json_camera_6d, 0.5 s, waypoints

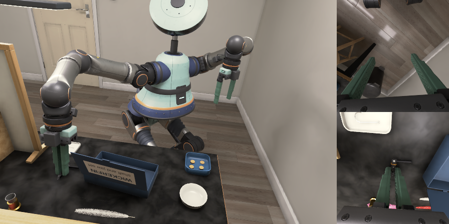R -307 169 590, -10 94 32, 99 13 -7, 8. L 237 -59 888, -8 87 48, 77 -25 59, 80. Camera 473, 8 -87 -49
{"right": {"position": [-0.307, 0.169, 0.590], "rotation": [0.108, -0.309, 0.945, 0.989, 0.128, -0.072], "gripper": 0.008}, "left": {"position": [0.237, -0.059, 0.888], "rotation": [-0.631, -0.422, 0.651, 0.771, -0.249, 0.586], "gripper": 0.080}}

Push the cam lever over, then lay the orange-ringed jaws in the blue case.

{"right": {"position": [-0.254, 0.103, 0.581], "rotation": [0.016, -0.355, 0.935, 0.999, 0.039, -0.002], "gripper": 0.000}, "left": {"position": [0.194, -0.061, 0.839], "rotation": [-0.674, -0.381, 0.633, 0.689, -0.014, 0.725], "gripper": 0.032}}
